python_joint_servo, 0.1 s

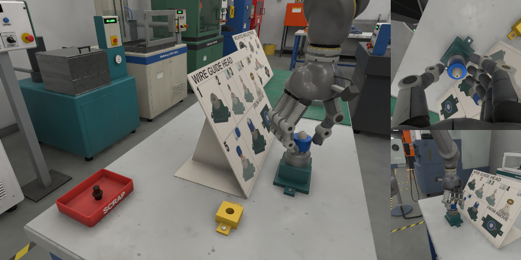R joints 40 26 -22 132 14 29 -73, 255 -335 965, 0 0 -100, 97 -22 0, 54, tips 0 -40 176, 30 37 178, 0 37 178, -30 37 178. Torso joints 862. Base. Camera 671 30 1236, -33 -83 -46, -93 37 0
arm.servo_j([0.693, 0.445, -0.378, 2.310, 0.243, 0.509, -1.281])
arm.gripper.move(0.054)
arm.move_thumb(0.000, -0.040, 0.176)
arm.move_index(0.030, 0.037, 0.178)
arm.move_middle(0.000, 0.037, 0.178)
arm.move_ring(-0.030, 0.037, 0.178)
torso.move(0.862)
base.move(0.000, 0.000, 0.000)

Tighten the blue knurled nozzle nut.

arm.servo_j([0.817, 0.432, -0.247, 2.303, 0.117, 0.498, -1.637])
arm.move_index(0.030, 0.037, 0.177)
arm.move_middle(0.000, 0.038, 0.178)
